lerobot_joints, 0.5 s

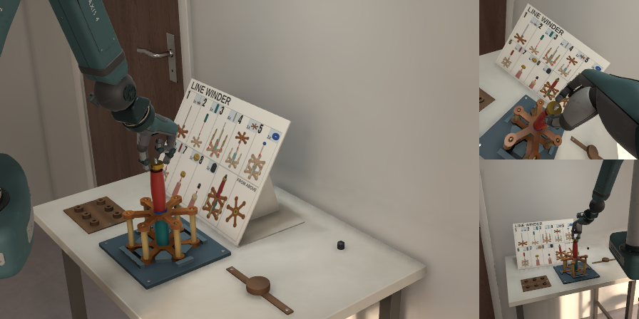R joints -39 26 133 -18 21, 412 317 975, -7 21 -97, 92 38 2, 20, tips 15 22 125, 15 70 126, 7 44 63. Torso joints 716. Camera 184 -971 1538, 28 87 -40, 95 -31 -3
{"j1.pos": -38.9, "j2.pos": 25.5, "j3.pos": 133.2, "j4.pos": -18.4, "j5.pos": 20.6, "grip.pos": 21, "thumb_x.pos": 14.8, "thumb_y.pos": 21.7, "thumb_z.pos": 124.7, "index_x.pos": 15.2, "index_y.pos": 70.0, "index_z.pos": 125.5, "middle_x.pos": 6.8, "middle_y.pos": 44.2, "middle_z.pos": 63.3, "t1.pos": 716.2}

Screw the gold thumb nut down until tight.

{"j1.pos": -43.6, "j2.pos": 25.8, "j3.pos": 135.7, "j4.pos": -27.0, "j5.pos": -39.2, "grip.pos": 20, "thumb_x.pos": 14.8, "thumb_y.pos": 22.6, "thumb_z.pos": 124.7, "index_x.pos": 15.2, "index_y.pos": 70.2, "index_z.pos": 125.5, "middle_x.pos": 5.8, "middle_y.pos": 43.6, "middle_z.pos": 73.2, "t1.pos": 716.1}
